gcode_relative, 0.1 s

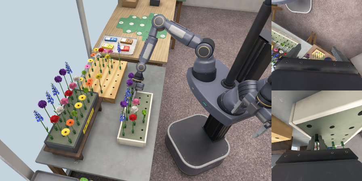R 556 -223 822, 48 46 -74, -69 72 0, 13. L 300 369 1235, 19 0 -98, 0 100 0, 110. Base. Camera 865 609 1914, -25 -61 -75, -93 37 1

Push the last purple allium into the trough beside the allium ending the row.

T1 G91 G1 X0.0 Y0.2 Z-0.5 A0.0 B0.0 C0.0 S26.0
